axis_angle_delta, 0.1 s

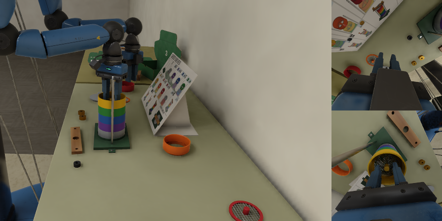R 368 -129 162, 0 0 -100, -86 51 0, 34. L 462 116 159, 0 0 -100, -81 -59 0, 22. Base. Camera 324 -1068 513, 24 89 -38, 97 -22 9

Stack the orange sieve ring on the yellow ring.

right position: 0.0 0.0 2.1
left position: 0.0 0.0 0.0
base: 0.0 0.0 0.0
